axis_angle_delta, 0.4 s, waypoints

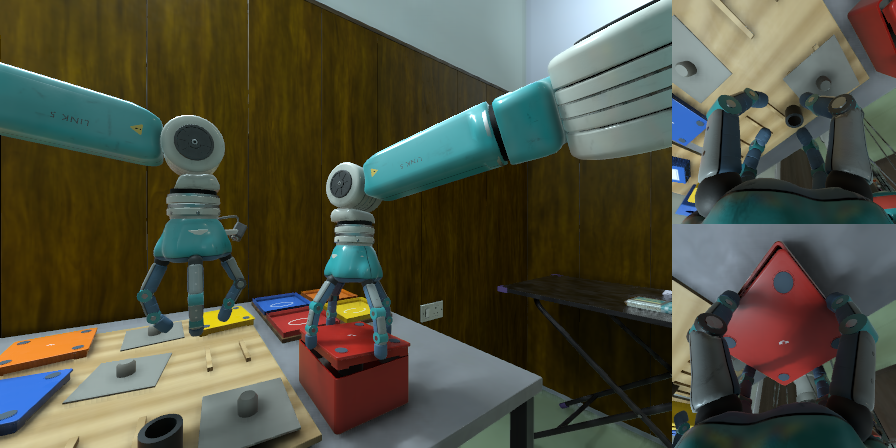R 543 -23 88, -11 3 -99, -87 -49 8, 115, tips 0 -65 124, 63 0 125, 0 64 125, -63 0 125. L 498 179 127, 0 -1 -100, 48 -88 1, 49, tips 0 31 123, 31 0 123, 0 -31 123, -31 0 123. Base. Head 0 0. Camera 168 0 247, 100 0 0, 0 -100 0

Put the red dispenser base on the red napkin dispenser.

right position: 0.6 -0.1 0.0; rotation: -0.67 -0.66 0.34 0.1; gripper: 10.1; thumb: -0.1 1.4 0.2; index: -1.9 -0.1 0.2; middle: -0.3 -2.4 0.2; ring: 1.8 -0.1 0.2
left position: 0.0 0.0 0.0; gripper: 5.0; thumb: 0.0 0.0 0.0; index: 0.0 0.0 0.0; ring: 0.0 0.0 0.0
base: 0.0 0.0 0.0
